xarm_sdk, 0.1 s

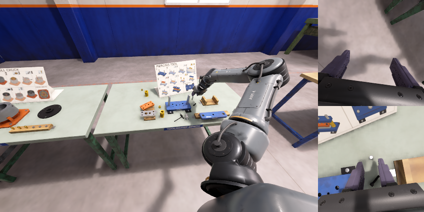R 96 -889 965, 20 -45 -87, -92 -40 0, 34. L 502 96 763, 23 -25 -94, -36 -92 16, 94. Base. Head -73 43. Camera 184 -79 1525, 21 -70 -68, -96 -29 0
right.set_servo_cartesian([96.1, -889.2, 965.1, 179.8, -29.5, -66.3])
right.set_gripper_position(307)
left.set_servo_cartesian([502.3, 96.0, 763.4, 170.5, -17.4, -18.4])
left.set_gripper_position(850)
base.move(0.0, 0.0, 0.0)
head.move(-73.2, 43.1)

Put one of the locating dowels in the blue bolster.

right.set_servo_cartesian([95.6, -891.4, 960.0, 180.2, -30.2, -67.0])
left.set_servo_cartesian([502.5, 96.0, 763.6, 170.5, -17.4, -18.4])
base.move(0.0, -0.1, 0.0)
head.move(-73.1, 43.1)
